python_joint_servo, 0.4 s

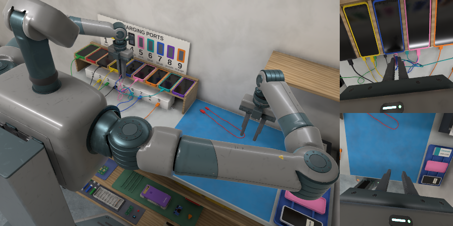R joints 97 77 -92 111 93 -94 35, 499 -489 1098, 0 0 -100, -1 -100 0, 40. L joints 89 37 -101 84 91 -78 47, 684 249 984, 0 0 -100, -1 -100 0, 11. Torso joints 808. Base. Camera -280 -501 1839, 66 31 -68, 47 -88 6
right.servo_j([1.688, 1.342, -1.609, 1.937, 1.618, -1.632, 0.602])
right.gripper.move(0.040)
left.servo_j([1.555, 0.645, -1.760, 1.468, 1.581, -1.368, 0.816])
left.gripper.move(0.011)
torso.move(0.808)
base.move(0.000, 0.000, 0.000)

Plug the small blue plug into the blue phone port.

left.servo_j([1.556, 0.635, -1.760, 1.444, 1.575, -1.370, 0.805])
left.gripper.move(0.006)
